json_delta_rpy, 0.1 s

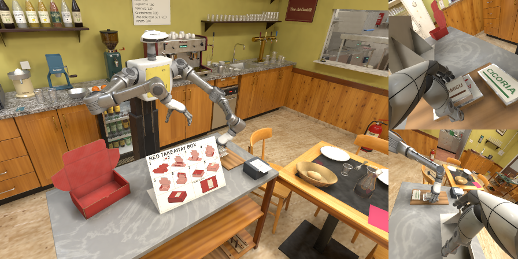R 600 -241 1163, -16 9 -98, 70 71 -5, 104, tips 9 -10 133, 25 112 135, 7 113 135, -11 113 131. L 659 86 844, -20 4 -98, 18 98 0, 87, tips 10 1 134, 25 -102 136, 6 -102 135, -11 -103 132. Base. Camera 1423 -982 1723, -60 64 -49, 72 70 3

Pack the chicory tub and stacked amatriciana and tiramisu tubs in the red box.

{"left": {"position": {"x": 0.4, "y": -0.1, "z": -2.7}}}
